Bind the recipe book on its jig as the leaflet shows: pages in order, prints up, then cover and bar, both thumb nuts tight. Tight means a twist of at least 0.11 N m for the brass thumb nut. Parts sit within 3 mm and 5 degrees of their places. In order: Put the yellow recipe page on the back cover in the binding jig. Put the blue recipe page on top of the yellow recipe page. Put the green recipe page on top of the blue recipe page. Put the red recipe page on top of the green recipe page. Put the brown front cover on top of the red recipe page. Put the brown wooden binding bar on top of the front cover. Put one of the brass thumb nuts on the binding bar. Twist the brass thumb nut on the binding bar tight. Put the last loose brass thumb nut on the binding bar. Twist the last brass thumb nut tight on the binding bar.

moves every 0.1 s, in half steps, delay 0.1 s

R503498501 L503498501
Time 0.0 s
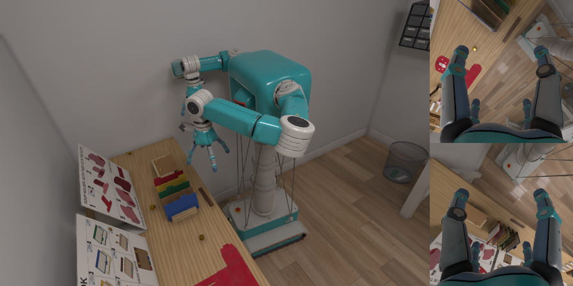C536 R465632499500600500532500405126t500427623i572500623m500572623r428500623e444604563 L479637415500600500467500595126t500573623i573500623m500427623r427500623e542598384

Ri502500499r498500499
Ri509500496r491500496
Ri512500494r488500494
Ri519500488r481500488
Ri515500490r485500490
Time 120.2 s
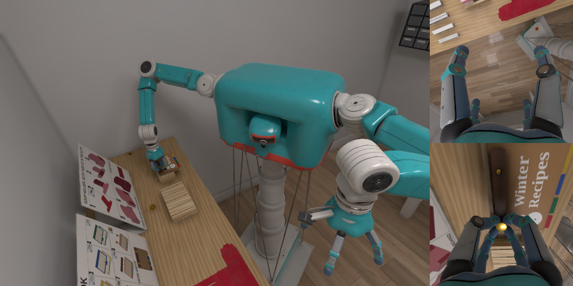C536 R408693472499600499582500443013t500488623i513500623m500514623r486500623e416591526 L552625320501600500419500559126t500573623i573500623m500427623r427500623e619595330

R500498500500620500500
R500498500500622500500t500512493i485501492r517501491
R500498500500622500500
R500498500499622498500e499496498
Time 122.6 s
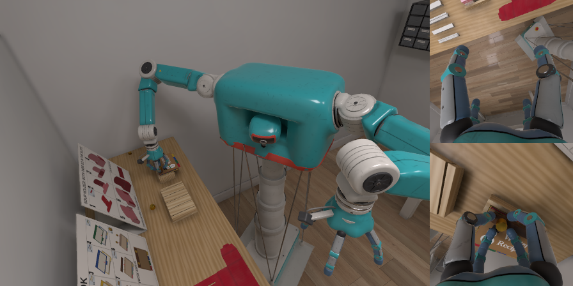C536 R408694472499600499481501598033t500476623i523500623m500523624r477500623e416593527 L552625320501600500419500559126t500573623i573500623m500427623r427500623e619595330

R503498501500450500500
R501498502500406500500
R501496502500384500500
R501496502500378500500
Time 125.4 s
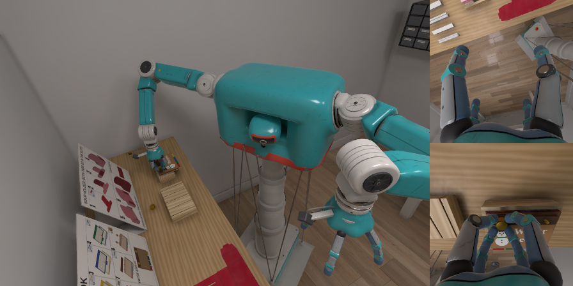C536 R408693472499600499526501596017t500485624i516500624m500516624r484500623e415591526 L552625320501600500419500559126t500573623i573500623m500427623r427500623e619595330

Rt500500499i499500500r506500500
Rt500504498i495500498m500492497r505500498
R501498502498508501500t500508496i488500494m500485494r510500494
R500498500498550501500t500512494i484500491m500482491r514500491
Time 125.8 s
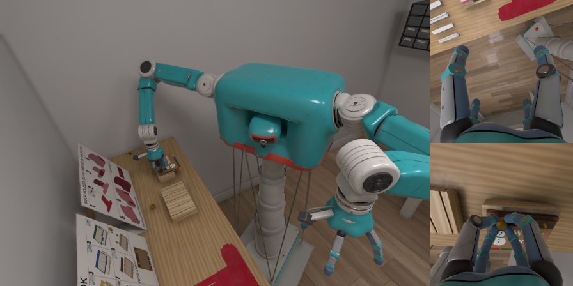C536 R408693472499600499527501596015t500486623i515500624m500515624r486500624e416591526 L552625320501600500419500559126t500573623i573500623m500427623r427500623e619595330

R500498500500594500500t500509495i487500493m500485492r511500493
R500500500500616500500m500486493r511500494e497498495
R500500500500622500500t500509496i487500494m500485493r512500494
R500498500500622500500t500510495i487500493m500485492r513500493
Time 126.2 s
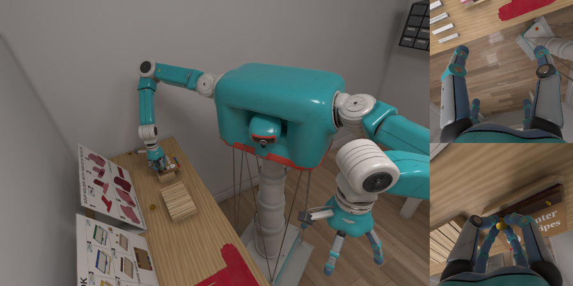C536 R408693472499600499587502549014t500486623i514500623m500514624r486500623e415591525 L552625320501600500419500559126t500573623i573500623m500427623r427500623e619595330

R501498502499622498500t500511495i485500492m500483491r515500492
R501498502499622498500t500512494i484500491m500482490r516500491
R501498502500622500500
R501498502502620499500
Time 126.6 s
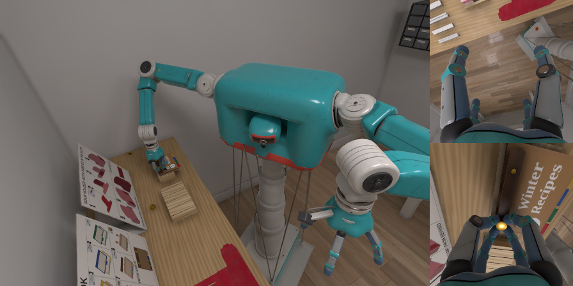C536 R408693472499600499593500462014t500486623i514500623m500514624r487500623e415591526 L552625320501600500419500559126t500573623i573500623m500427623r427500623e619595330

R501498502500620500500
R501498502500622500500
R501498502500622500500
R501498502500622500500
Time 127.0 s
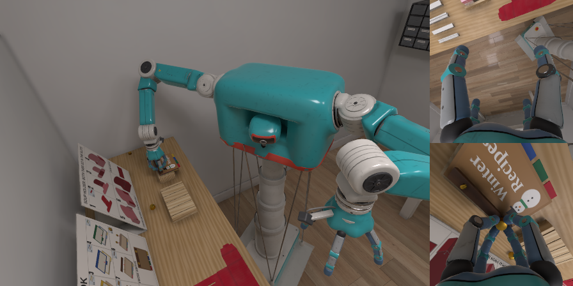C536 R408693472499600499529499404013t500487623i514500623m500514624r487500623e416592526 L552625320501600500419500559126t500573623i573500623m500427623r427500623e619595330

R501498502500622500500
R501498502500622500500
R501498502500622500500
R501498502499620498500
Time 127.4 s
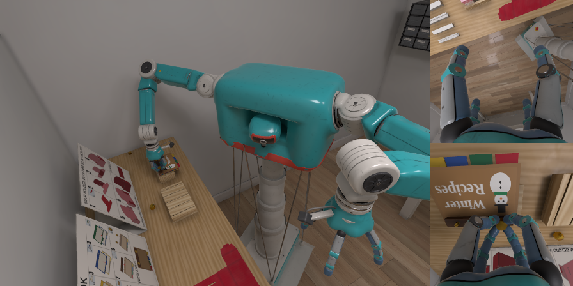C536 R408694472499600499443499418013t500487623i514500623m500514624r487500623e416592527 L552625320501600500419500559126t500573623i573500623m500427623r427500623e619595330

R503498501499620498500e499496498
R503498501500622500500
R503498501500622500500
R501498502500622500500
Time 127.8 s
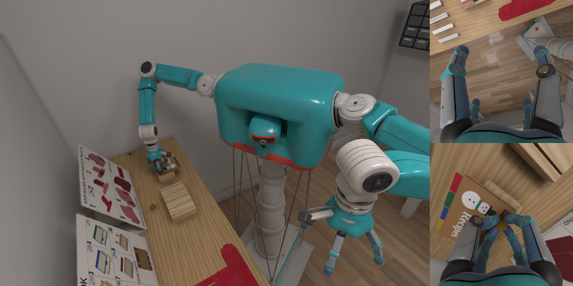C536 R408694472499600499400499493013t500487623i514500623m500514624r487500623e416592527 L552625320501600500419500559126t500573623i573500623m500427623r427500623e619595330

R500498500500622500500
R500498500500622500500
R500498500500622500500t500509495i488500494m500486493r512500494
R500498500500622500500t500503499i496500498m500495498r504500498
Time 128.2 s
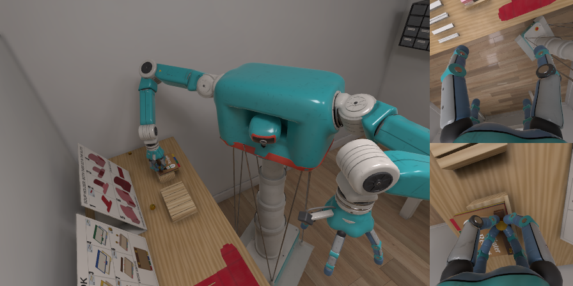C536 R408694472499600499433500574013t500486623i514500623m500514624r487500623e416593527 L552625320501600500419500559126t500573623i573500623m500427623r427500623e619595330

R500498500500612500500t500499500i501500500m500501500r499500500
R500500500500570500500t500498500i502500500m500502500r498500500
R500500500500528500500t500497500i503500500m500503500r497500500
Rt500496500i504500500m500504500r496500500
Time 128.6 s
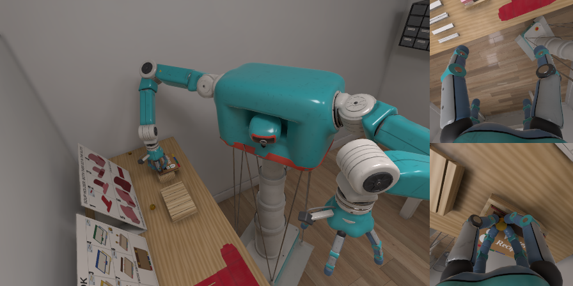C536 R408694472499600499481501598018t500484623i516500623m500515623r484500623e416593527 L552625320501600500419500559126t500573623i573500623m500427623r427500623e619595330

Rt500492500i507500500m500511500r492500500
Ri506500500m500511500
Rt500494499m500510499r495500500
Rm500507499r498500500
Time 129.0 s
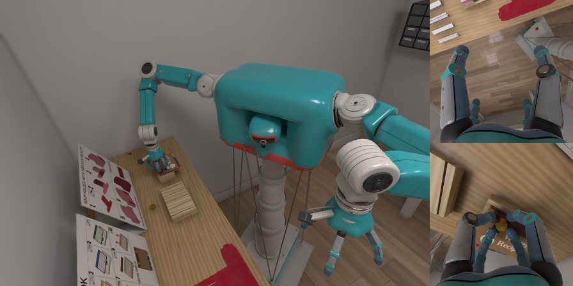C536 R408694472499600499481501598035t500476623i522500623m500525623r477500623e416594527 L552625320501600500419500559126t500573623i573500623m500427623r427500623e619595330

R501498502500490500500t500499500m500502500
R501496502500450500500t500501500i501500500m500498500
R500496500500406500500m500496501
R500496500500384500500t500501500
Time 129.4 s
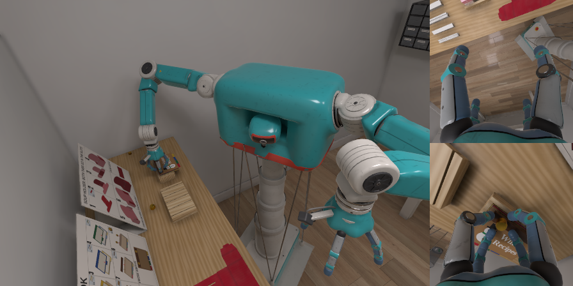C536 R408694472499600499448500585036t500476623i524500623m500526623r476500623e416593527 L552625320501600500419500559126t500573623i573500623m500427623r427500623e619595330

R501496502500378500500
R501496502500378500500
R500498500500378500500e497494495
R500498500499380498500
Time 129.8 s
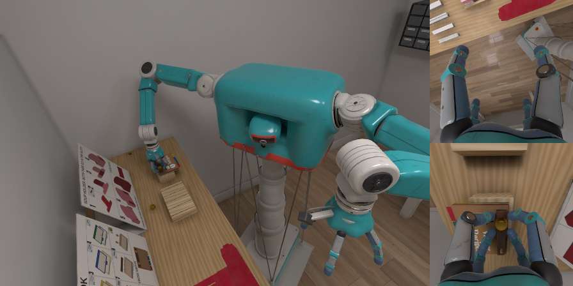C536 R408694472499600499401499512034t500476623i524500623m500524623r476500623e416593527 L552625320501600500419500559126t500573623i573500623m500427623r427500623e619595330

R500498500500380500500
R501498502500378500500
R501498502500378500500
R501496502500378500500
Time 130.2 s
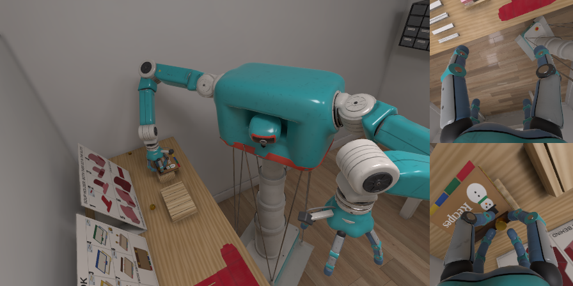C536 R408693472499600499428499430034t500476623i524500623m500524623r476500623e416592526 L552625320501600500419500559126t500573623i573500623m500427623r427500623e619595330

R500498500500378500500i499500500m500498499r501500500
R500498500500380500500m500499500
R501498502500380500500
R501496502500378500500
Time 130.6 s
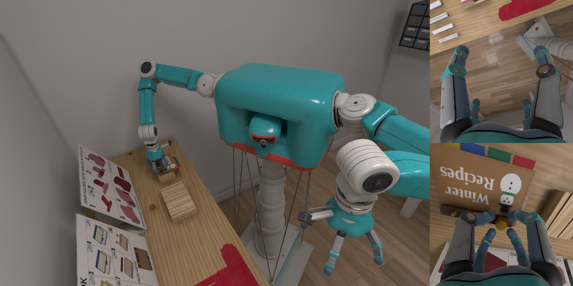C536 R408693472499600499510499400033t500476623i523500623m500523623r477500623e416592526 L552625320501600500419500559126t500573623i573500623m500427623r427500623e619595330

R500496500500378500500
R500498500500378500500
R501498502500378500500
R501498502500380500500
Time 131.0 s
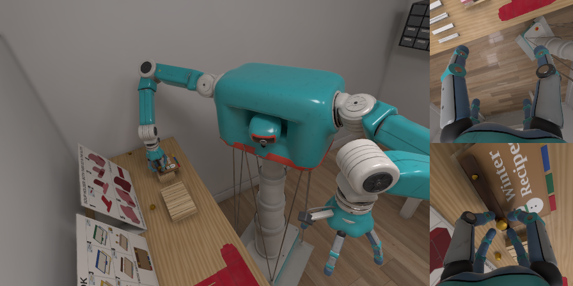C536 R408693472499600499584500446033t500476623i523500623m500523623r477500623e416592526 L552625320501600500419500559126t500573623i573500623m500427623r427500623e619595330

R500498500500380500500
R500498500500378500500
R501498502500378500500t500503500i496500500m500495500r504500500
R501496502498378501500t500504500r505500500
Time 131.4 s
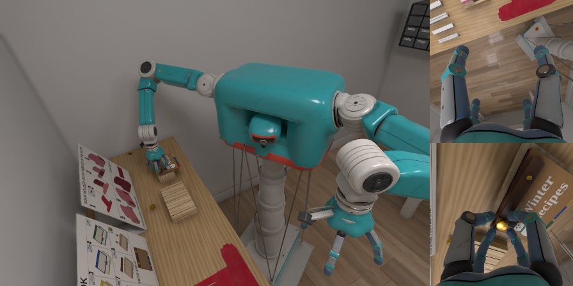C536 R408693472499600499595501532032t500477623i522500623m500522623r478500623e415592526 L552625320501600500419500559126t500573623i573500623m500427623r427500623e619595330

R501496502498378501500t500504500i495500500m500494500r505500500e499492494
R501498502500378500500t500504500i495500500m500494500r505500500
R500498500500388500500t500504500i495500500m500494500r505500500
R501498502500430500500t500504500i495500500m500494499r505500500
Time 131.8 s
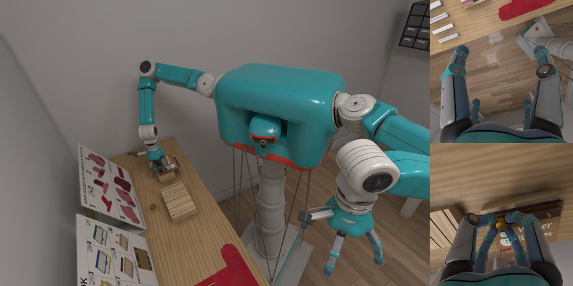C536 R408693472499600499536501593020t500482623i517500623m500516624r484500623e415591525 L552625320501600500419500559126t500573623i573500623m500427623r427500623e619596330

R500496500500474500500t500504500i495500500m500499499r505500500
Rt500504500i500500499r501500499
R500498500500500500500t500503499i494500497m500493497r506500497
R500498500500508500500t500507496i487500493m500484493r514500493
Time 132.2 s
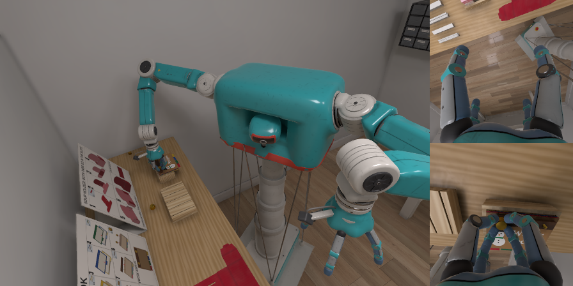C536 R408693472499600499525501597017t500485623i516500623m500516623r485500624e415591525 L552625320501600500419500559126t500573623i573500623m500427623r427500623e619595330

R501498502500550500500t500508495i485500492m500482491r516500492
R502498499500596500500m500484492r515500492
R502498499500616500500i486500493
R501498502500620500500t500508496
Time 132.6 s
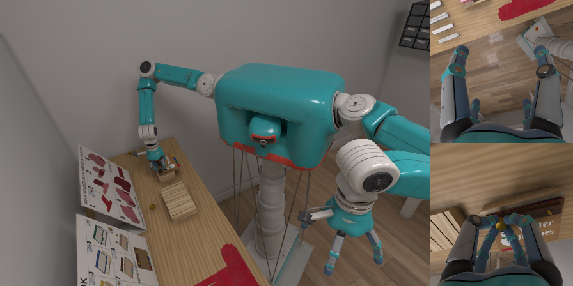C536 R408694472499600499574501568014t500485622i514500623m500513623r486500623e415591525 L552625320501600500419500559126t500573623i573500623m500427623r427500623e619595330

R501498502500622500500t500510495i484500492m500483491r517500491
R501498502500622500500t500511494i482500490m500481489r518500489
R500498500500622500500t500512494i481500490m500480489r519500489
R500498500500622500500
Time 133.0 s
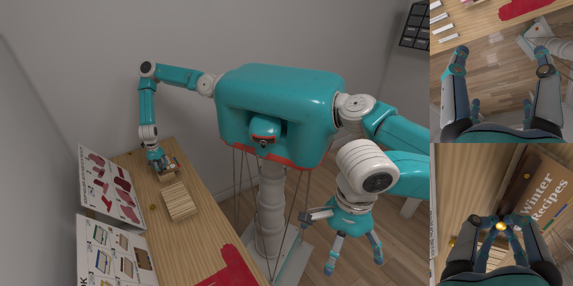C536 R408694472499600499599501484014t500486622i514500622m500513623r487500623e415592526 L552625320501600500419500559126t500573623i573500623m500427623r427500623e619595330

R501498502500622500500
R500496500500620500500
R500496500500620500500
R500498500500622500500
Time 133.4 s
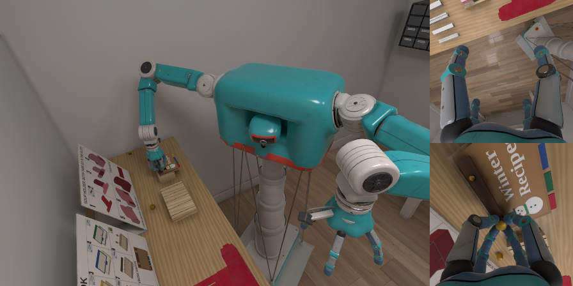C536 R408694472499600499550499413014t500486622i514500623m500513623r487500623e416592526 L552625320501600500419500559126t500573623i573500623m500427623r427500623e619595330

R500498500500622500500
R501498502500622500500e499498498
R501498502500622500500
R501498502500622500500
